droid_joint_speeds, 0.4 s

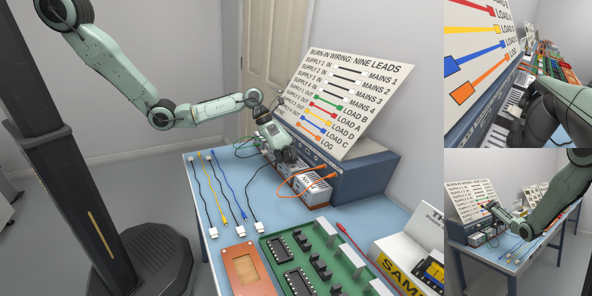R joints 49 28 77 -31 -78 83, 461 -579 71, 29 -20 -94, -58 -82 -1, 17, tips 22 31 129, 23 82 131, 8 52 89, -13 48 79. Torso joints 711. Base. Camera -209 -826 547, 64 55 -53, 63 -77 -4

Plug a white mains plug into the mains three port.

[-0.01, 0.04, -0.04, -0.01, -0.09, 0.13, 0.85, 0.000, 0.000, 0.000, 0.000, 0.000, 0.000, 0.000, 0.000, 0.000, 0.000, 0.000, 0.000, 0.000, 0.000, 0.000, 0.000]
